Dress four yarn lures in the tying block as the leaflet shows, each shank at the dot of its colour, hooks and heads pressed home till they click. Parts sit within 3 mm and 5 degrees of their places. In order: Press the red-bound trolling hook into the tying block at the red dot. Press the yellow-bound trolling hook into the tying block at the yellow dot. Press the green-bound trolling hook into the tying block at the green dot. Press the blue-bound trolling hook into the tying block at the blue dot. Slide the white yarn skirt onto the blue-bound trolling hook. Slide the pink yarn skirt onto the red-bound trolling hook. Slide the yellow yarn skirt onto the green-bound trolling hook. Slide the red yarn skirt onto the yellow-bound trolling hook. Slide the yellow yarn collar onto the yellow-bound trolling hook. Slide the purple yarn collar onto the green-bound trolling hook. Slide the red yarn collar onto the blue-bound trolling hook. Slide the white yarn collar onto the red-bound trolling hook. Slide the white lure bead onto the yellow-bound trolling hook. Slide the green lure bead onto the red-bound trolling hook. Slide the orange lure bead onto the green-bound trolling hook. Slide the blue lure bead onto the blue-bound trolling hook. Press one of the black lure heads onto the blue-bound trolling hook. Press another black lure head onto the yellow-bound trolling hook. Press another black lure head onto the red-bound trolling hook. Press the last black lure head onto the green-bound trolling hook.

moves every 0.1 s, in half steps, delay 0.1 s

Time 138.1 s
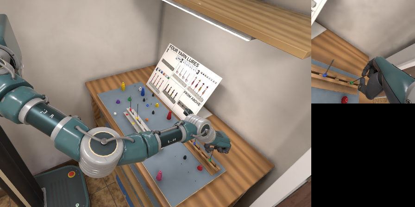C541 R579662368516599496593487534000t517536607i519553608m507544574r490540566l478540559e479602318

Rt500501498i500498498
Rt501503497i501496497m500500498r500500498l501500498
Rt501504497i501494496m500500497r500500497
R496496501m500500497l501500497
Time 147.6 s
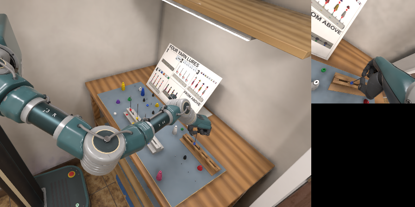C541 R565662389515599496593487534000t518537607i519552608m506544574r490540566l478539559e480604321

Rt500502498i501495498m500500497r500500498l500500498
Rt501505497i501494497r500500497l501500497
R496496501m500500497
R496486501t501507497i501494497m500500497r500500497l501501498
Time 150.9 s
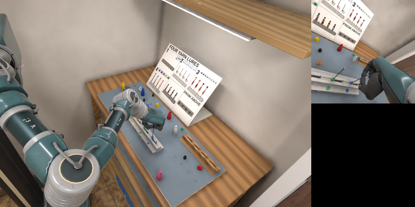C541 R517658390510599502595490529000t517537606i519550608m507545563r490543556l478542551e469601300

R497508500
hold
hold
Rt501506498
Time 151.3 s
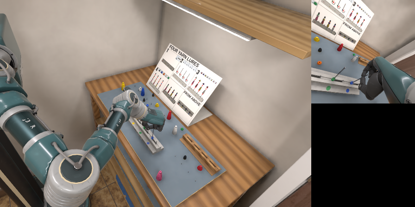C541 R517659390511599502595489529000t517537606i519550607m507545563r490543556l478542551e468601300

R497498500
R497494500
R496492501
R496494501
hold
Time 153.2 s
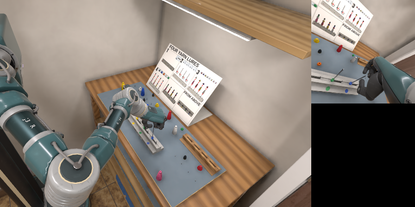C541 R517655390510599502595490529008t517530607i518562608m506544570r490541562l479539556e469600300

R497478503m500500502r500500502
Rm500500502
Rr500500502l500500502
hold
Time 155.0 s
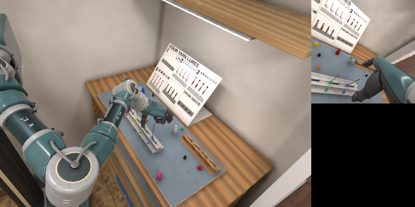C541 R517648390510599502595490529089t515496625i524598627m506601626r490541566l478539559e469598300

R511482539499500501500t500510500i500492499m500489500
R513502545499498501500t500512500i500490500m500488500e525506540
R513518545500496503500t500506500i500489500m500488500
R516524542500494503500t500503500i500489500m500490500
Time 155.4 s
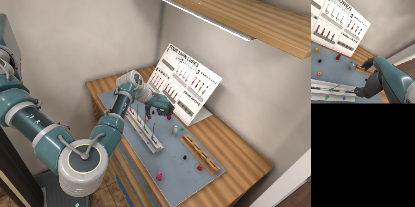C541 R520644397510600501595491530060t515511625i524586626m506586626r490541566l478539559e474598307

R519530537498494504500t500502500i500496500
R522532534498494504500i500496500
R527532527500496503500t500503500
R533532522500494503500i500496499m500497499r500500499
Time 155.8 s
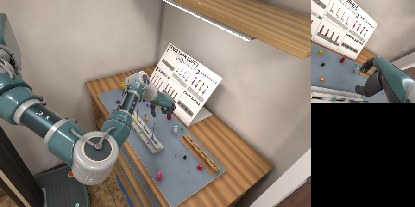C541 R524650405506600501594494534047t515516625i524578626m506577626r490541566l478539559e477602314

R538532512500494503500t500510498i500494499m500494498r500500497l501500498
R538530506500494506500t500501500i500501500m500500499r500499500l501500500
R540528502m500502501
R543528500500496503500
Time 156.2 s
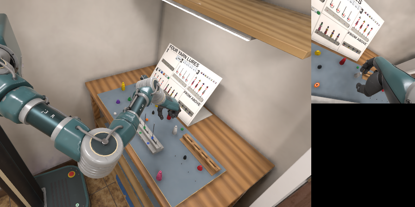C541 R532657408503600500593497538036t515522624i524573625m506573624r490540565l479539558e479604319

R541530498500494503500i500501500l500500501
R538530498
R530528497500498500500
R518526500e504502513
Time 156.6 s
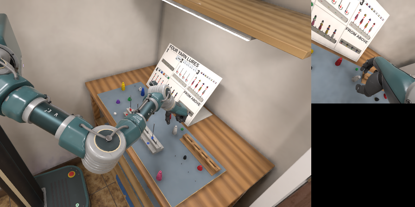C541 R541664408500600500591500541043t515518625i524576625m506576626r490540566l479539560e480606323

R508514500e503498506
R501502499500500500500e503502506
R497498500e500502500
hold
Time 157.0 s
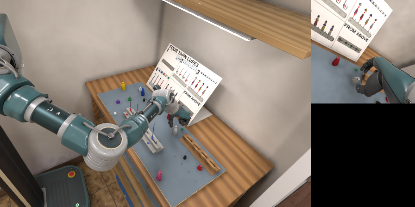C541 R544667408500600500591500541043t515518625i524576625m506576626r490540566l479539560e480606325

hold
R496514501t500504500i500497500m500497500
R496530501t500506500i500495500m500494500
R496538501t500506500i500495500
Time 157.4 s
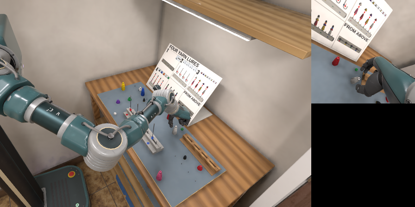C541 R544668408500600500591500541042t515519625i524575625m506575626r490540566l479539560e480607325

R499532501t500505500i500495500m500494500
R497528503t500505500i500495500m500494500
R496522501t500505500i500495500m500494500
R496516501t500505500i500495500m500494500
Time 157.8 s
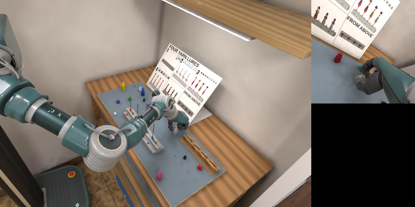C541 R544676408500600500591500541027t515526625i524569625m506567626r490540566l479539560e479610326

R497512500t500505500i500495500m500494500
Rt500505500i500495500m500494500
Rt500505500i500495500m500494500
Rt499500499i500495500m500499499
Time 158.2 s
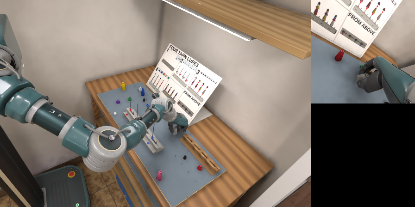C541 R544679408500600500591500541015t516531625i524562626m506560626r490540566l479539560e479611327

Ri500495500
Rt500504499i500499500m500497499
Rt501510498i500499499m500495499r500501499l500500499
Rr500500497l500500497
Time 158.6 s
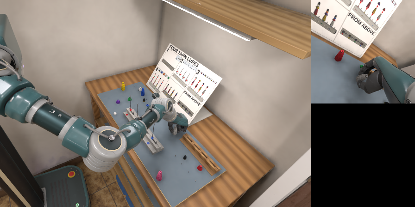C541 R544679408500600500591500541014t515530625i524558626m506559626r490540566l479539560e479611327

hold
R497496500i499497499m500495498r500500497l501500497
R493484498r500500497
R488466495
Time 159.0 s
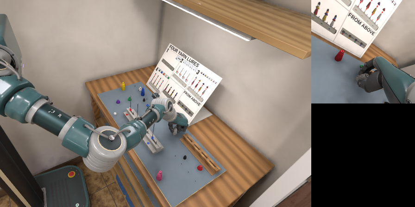C541 R544679408500600500591500541012t516532625i524559625m507559626r490540563l479539557e479611327

R474444486r500501498l500501498
R459428475m499494498
R445418469r499501498e489458440
R438414464500500500500t500509498l500501499
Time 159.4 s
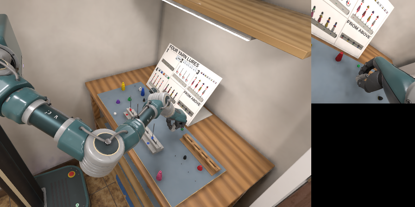C541 R539668405500600500591500541012t516532625i524559625m507559626r491541560l479540554e478607320

R434412462t500510498m500494497r500501498l500501499
R433416461r500501498l500501499
R435422464
R440436465
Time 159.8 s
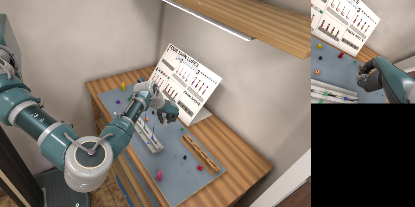C541 R526650396501600500591499541012t516532625i524559625m507559626r490542558l478541553e474598307

R452462473
R467490481
R482502492
hold
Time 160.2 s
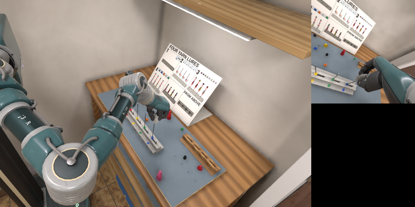C541 R517642390500600500591500541012t516532625i524559625m507559626r490542558l478541553e470594299

hold
hold
R496500501499500499500
R496504501497500497500
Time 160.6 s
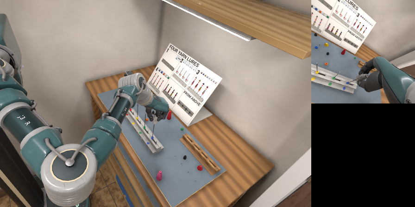C541 R516642390500600500591500541012t516532625i524559625m507559626r490542558l478541553e469594299

R496506501497500497500
R497508503
R497508503499500499500
R496508501
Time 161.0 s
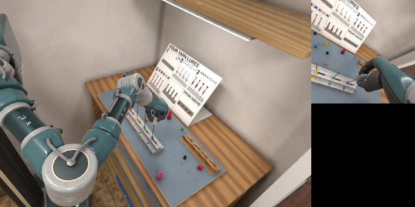C541 R516643390501600499591499541012t516532625i524559625m507559626r490542558l478541553e470595299

R497506500
R497506500
R499506501
hold
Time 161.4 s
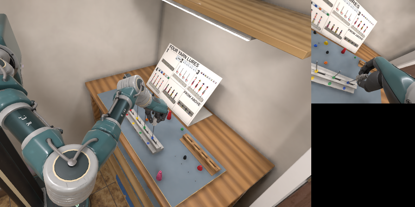C541 R516645390502600498591499541012t516532625i524559625m507559626r490542558l478541553e470595299

hold
hold
R497514500
R497534500
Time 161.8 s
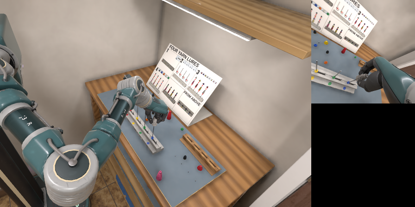C541 R516646390502600498591499541012t516532625i524559625m507559626r490542558l478541553e470595300

R496556501
R497568503e498516504
R499568501
R497558500
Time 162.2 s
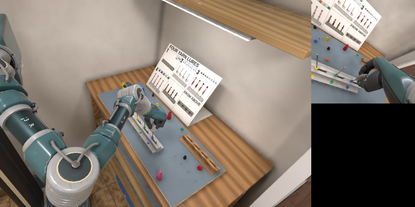C541 R516656390502600498591499541012t516532625i524559625m507559626r490542558l478541553e469599300

R496544501
R497528500
R497514500
hold
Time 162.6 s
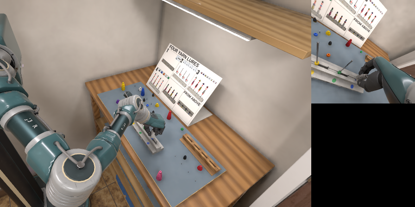C541 R516666390502600499591499541012t516532625i524559625m507559626r490542558l478541553e469602301

hold
Rt501507498m499496498
R497498503t500502500i500499500m500499500
Rt500499500i500501500m500501500
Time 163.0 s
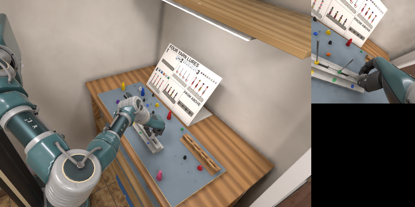C541 R516667390502600499591499541012t516532625i524559625m506559626r490542558l478541553e469602301

Rt500499500i500501500
Rt500498500i500502500m500502500
R497496500t500498500i500503500m500502500
R499484499t500495500i500506500m500506500r500500501l500500501
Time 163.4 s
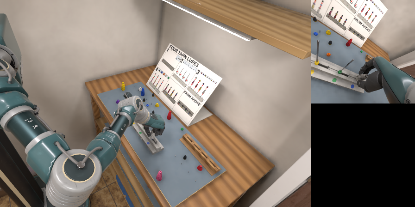C541 R516667390502600499591499541015t516530625i524560625m507561626r490542558l478541553e469602301

R502470496t500491499i500511500m500510499r500499504l500500502
R512456487t500489499i500513500m500513499r500499504l500498505
R524452470i500509500r500500504
R541468450501504501500r500501503l500499502
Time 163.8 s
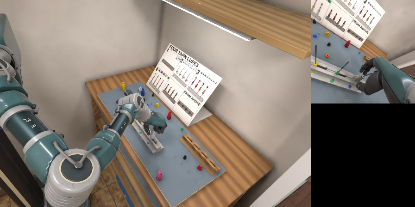C541 R517662389502600499591499541034t515522625i524571626m507571625r490541561l478541555e468600300

R552492432501510501500r500500502l501500502
R549510416501512501500r500500502
R535520407501512501500
R513522403501514501500r500499501
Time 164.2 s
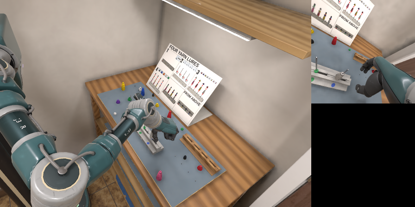C541 R527659375501600499593500536043t515518624i524575626m507576625r490541564l479539559e464595293

R491522403501514499500r500499501
R478520412501512499500
R474522426500508500500
R479522449
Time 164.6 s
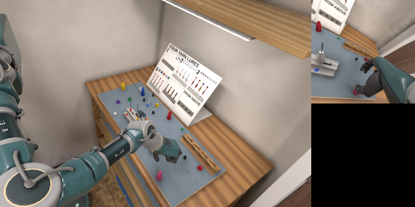C541 R527664355500600501596500527044t515517624i524575626m507576625r490540566l479540559e455589284

R488520468500502500500
R494512487
hold
hold
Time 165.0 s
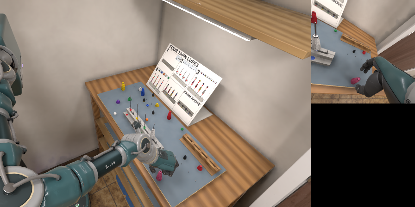C541 R525668347500600501597500525044t515517624i524575626m507576625r490540566l479540559e451587281

hold
R497512500t500505500i500495500m500495500
R497528500499500501500
R499536501t500505500i500495500m500495500
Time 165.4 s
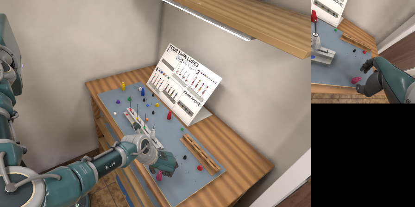C541 R524670347500600501597500525039t515520624i524573626m507573625r490540566l479540559e451587281

R499532501t500504500i500494500m500495500
R496528501t499504500i500495500m500495500
R496522501t499504500i500494500m500495500
R497516500t500505500i500494500m500495500
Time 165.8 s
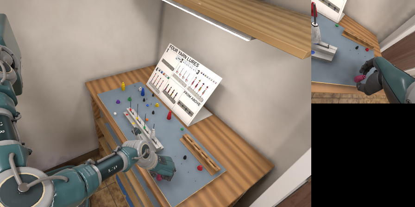C541 R524677347499600500597501525027t515525624i524566626m507567625r490540566l479540559e453590282

R499510501t500505500i500494500m500495500
R499506501t500505500i500494500m500495500
Rt500505500i500494500m500495500
R497498500t500502500i500494500m500495500
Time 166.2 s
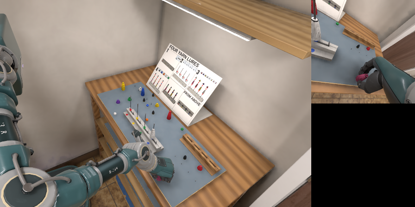C541 R524679347499600500597501525015t515530625i524559626m507561625r490540566l479540559e454591283

Rt500500499i500499500m500495500
Rt500503499i499497499m500499499
Rt501510498i499496499m500499499r500500499
Ri499495499r500500497l500500497
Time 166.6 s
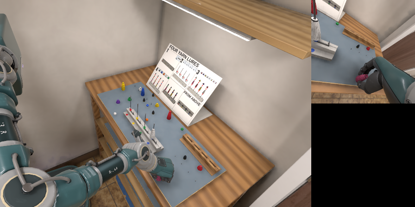C541 R524679347499600500597501525014t515529625i524557626m507558625r490540566l479540559e453591283

Rt501508498
R497496503i499495498m499497499r500500497
R493486507r500500497l500501498
R485474516l500501498
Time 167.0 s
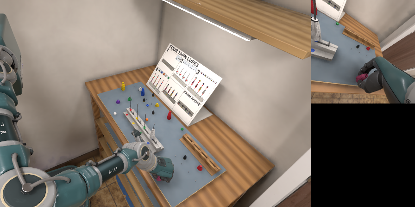C541 R524679347499600500597501525012t514531624i524557626m506559626r490540562l479540556e453591283

R471462534500498500500r500501498
R456456553500496500500l500500499
R445454568499492499500r500501499
R439456576499490499500t502508498r499501499e512496508
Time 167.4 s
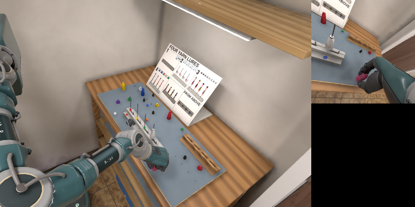C541 R518671355499600500596500527012t514531624i524557626m506558626r490541560l478541554e453590282

R436460581499490501500t502509498i499495498m500497498r499501499l500500499e519506515
R437460583501488501500i499494498r500501498e520510517
R437462583501488501500l501501499
R444460585500486500500
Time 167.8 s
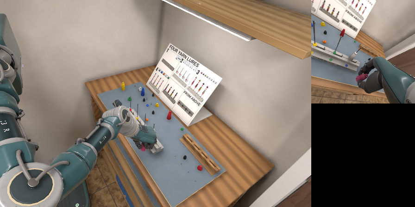C541 R505662372500600500594500535012t515531624i524557626m506558625r490542558l478541553e456591285

R448460589499486501500
R454460592499486501500
R462460596500486500500
R468462596500488500500
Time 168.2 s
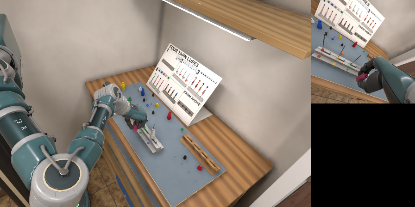C541 R495653391499600500590501544012t515531624i524557626m506558625r490542558l479541553e465597295

R473460599500488500500
R477460601500488500500e551512591
R480462601500488500500
R483464601500490500500
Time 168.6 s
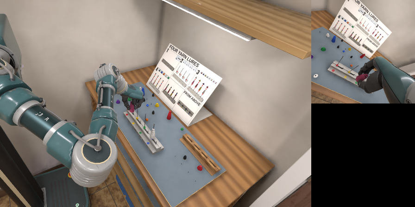C541 R490645412500600499586501552012t515531624i524557626m506558625r490542558l479541553e476602313

R483472595500492500500
R484482587500494500500
R486498563
R492512536
